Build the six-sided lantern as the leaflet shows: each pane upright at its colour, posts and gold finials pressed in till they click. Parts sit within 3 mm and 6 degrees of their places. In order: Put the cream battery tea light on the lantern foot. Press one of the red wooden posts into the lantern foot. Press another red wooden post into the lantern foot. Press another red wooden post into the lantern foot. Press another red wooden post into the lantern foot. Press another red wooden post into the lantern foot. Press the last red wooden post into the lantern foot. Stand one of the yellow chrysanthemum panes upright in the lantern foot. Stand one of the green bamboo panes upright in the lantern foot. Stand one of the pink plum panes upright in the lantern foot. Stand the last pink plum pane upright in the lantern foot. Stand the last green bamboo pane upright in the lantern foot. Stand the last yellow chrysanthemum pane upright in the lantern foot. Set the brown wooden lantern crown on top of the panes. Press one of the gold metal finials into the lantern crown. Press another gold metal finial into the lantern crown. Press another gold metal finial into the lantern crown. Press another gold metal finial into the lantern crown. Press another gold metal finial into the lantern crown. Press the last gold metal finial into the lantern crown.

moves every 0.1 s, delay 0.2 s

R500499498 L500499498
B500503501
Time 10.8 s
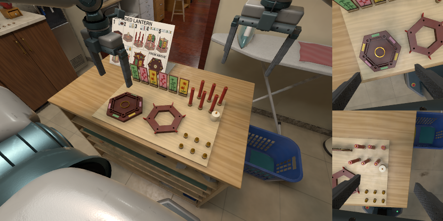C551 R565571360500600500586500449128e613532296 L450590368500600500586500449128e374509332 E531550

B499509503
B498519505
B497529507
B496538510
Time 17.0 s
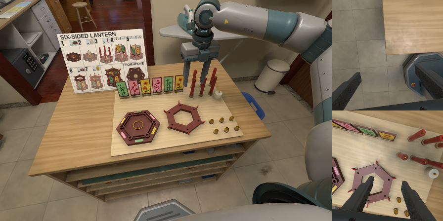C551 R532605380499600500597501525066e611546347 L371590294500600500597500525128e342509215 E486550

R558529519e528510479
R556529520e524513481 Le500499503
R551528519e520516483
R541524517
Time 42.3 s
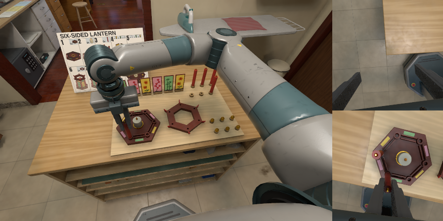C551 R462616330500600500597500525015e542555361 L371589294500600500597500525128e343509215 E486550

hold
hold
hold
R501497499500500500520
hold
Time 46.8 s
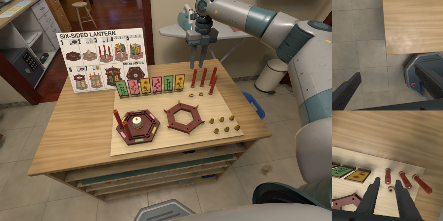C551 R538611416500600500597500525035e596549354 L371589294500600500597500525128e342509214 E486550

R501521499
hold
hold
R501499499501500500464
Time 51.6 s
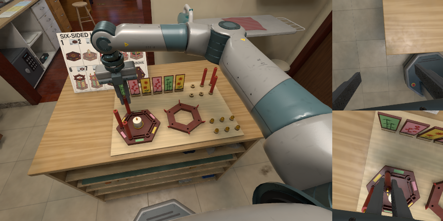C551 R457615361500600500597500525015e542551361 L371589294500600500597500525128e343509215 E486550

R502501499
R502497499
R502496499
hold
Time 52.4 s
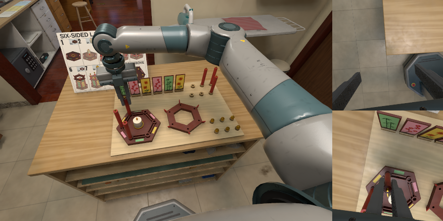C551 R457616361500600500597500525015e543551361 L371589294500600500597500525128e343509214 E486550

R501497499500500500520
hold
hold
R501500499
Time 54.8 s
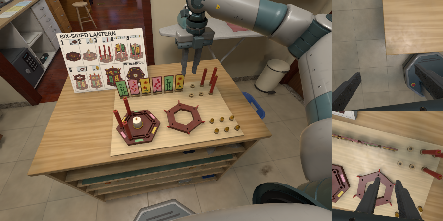C551 R529597390499600500597501525035e604545351 L371589294500600500597500525128e342509214 E486550

R562515524
R559516523e527506483
R551516519
R540515515
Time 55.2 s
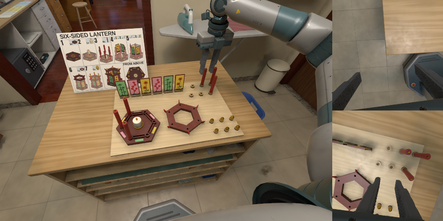C551 R548602397500600500597500525035e613547346 L371589294500600500597500525128e342509214 E486550

R526511509
R514507504
R505502501
hold
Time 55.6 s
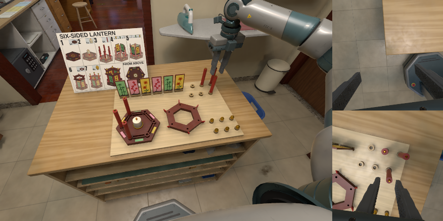C551 R561607402500600500597500525035e619549342 L371589294500600500597500525128e342509214 E486550

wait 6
R500499499
hold
hold
R500513499
R500527498
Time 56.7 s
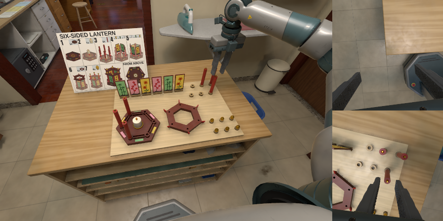C551 R561607403500600500597500525035e620549341 L371589294500600500597500525128e342509215 E486550

R500535498
R500532499
R500521499
hold
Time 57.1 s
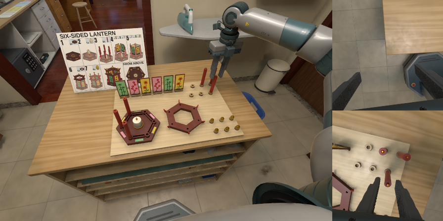C551 R561616402500600500597500525035e620553341 L371589294500600500597500525128e342509215 E486550

hold
R501499500500500500464
hold
hold
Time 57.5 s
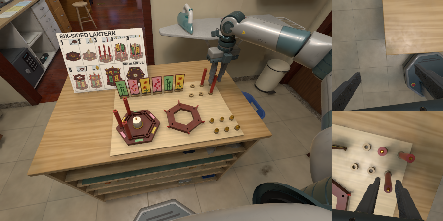C551 R561620402500600500597500525033e620555341 L371589294500600500597500525128e342509215 E486550

R500499499
R500497499
R500487499
R499477498
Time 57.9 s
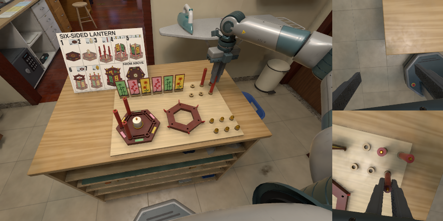C551 R561620402500600500597500525015e620554341 L371589294500600500597500525128e342509215 E486550

R494471493
R486472486
R473477476
R462482467
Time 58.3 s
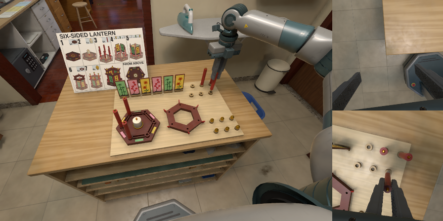C551 R559612401500600500597500525015e620551341 L371589294500600500597500525128e342509214 E486550

R454487460e488492508
R451490457
R451493456
R451496456
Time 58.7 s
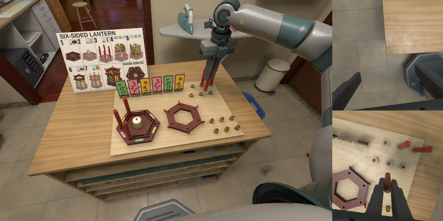C551 R545607389501600501597499525015e617549344 L371589294500600500597500525128e342509215 E486550

R450497456
R450498456
R450499456
R451500456
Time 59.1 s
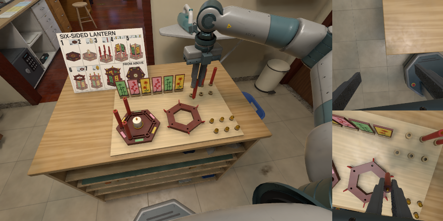C551 R528606374501600501597499525015e608548349 L371589294500600500597500525128e342509215 E486550

R451501456e460499518
R451501457e458496517
R451502457
R451503456
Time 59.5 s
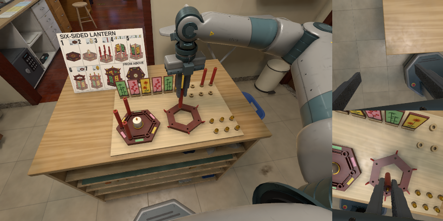C551 R511607360501600501597499525015e595548355 L371589294500600500597500525128e342509215 E486550

R450503456
R451504457
R454506459
R459507463
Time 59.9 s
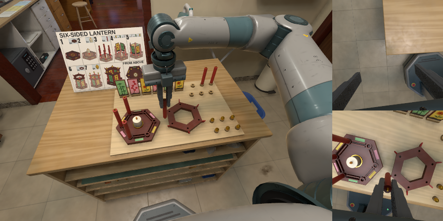C551 R494606345501600500597499525015e577546360 L371588294500600500597500525128e343508214 E486550

R467508470
R476508478
R487506487
hold
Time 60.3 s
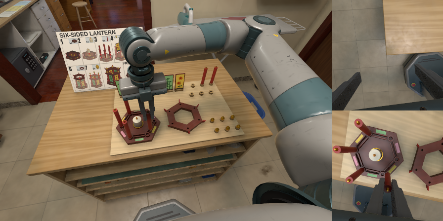C551 R482609335501600500597499525015e561548362 L371588294500600500597500525128e343508215 E486550

R500500498500500501500
R501499499
R501499499
hold
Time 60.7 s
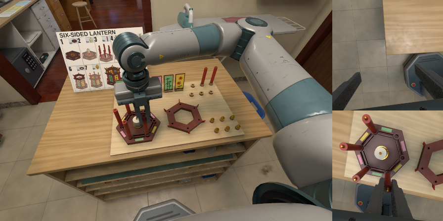C551 R480610333500600500597500525015e559549362 L371588294500600500597500525128e343508215 E486550

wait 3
R502500500
hold
hold
R501499499
hold
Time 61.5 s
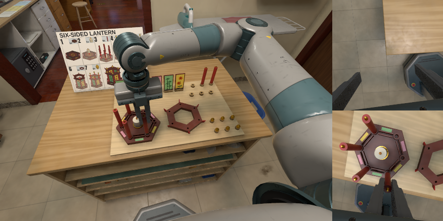C551 R480610333500600500597500525015e560549362 L371588294500600500597500525128e343508215 E486550

hold
R502501499 Le498495502
R502504499
R502508499
R501512499
R501513500
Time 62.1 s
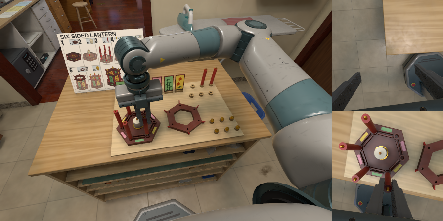C551 R480613333500600500597500525015e560550362 L371590294500600500597500525128e343509215 E486550

R501513499
R501509499
hold
R501501499
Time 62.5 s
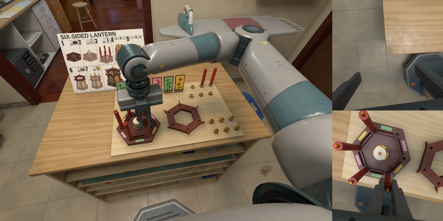C551 R480617333500600500597500525015e560553362 L371590294500600500597500525128e342509215 E486550

R501498499
R501497499
hold
hold
